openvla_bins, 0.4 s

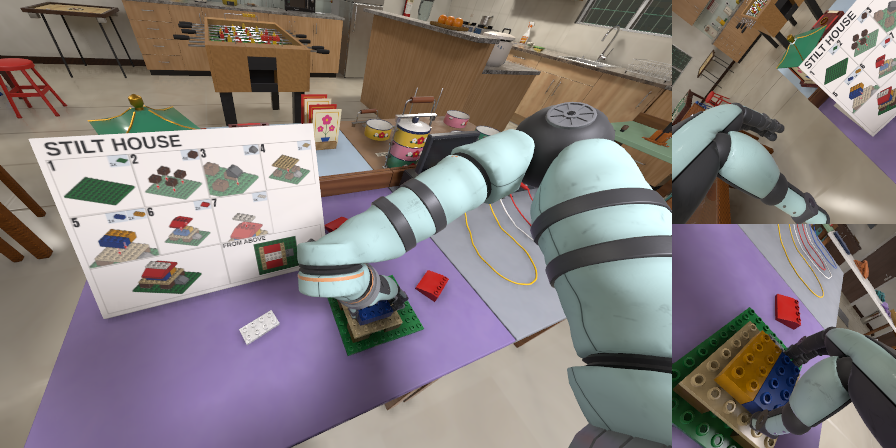R 65 154 448, -9 73 67, 94 -16 30, 62, tips 12 7 104, 18 82 106, 3 81 105. L -413 11 59, -10 72 69, 34 68 -65, 81, tips 13 10 103, 18 -89 104, 3 -90 105. Base. Head -21 29. Camera 1244, 10 -72 -69

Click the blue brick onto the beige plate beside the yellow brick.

128 128 128 128 128 128 255 128 116 128 128 134 127 128 135 128 128 128 128 128 128 128 255 128 128 128 128 128 128 128 128 128 128 128 128 128 128
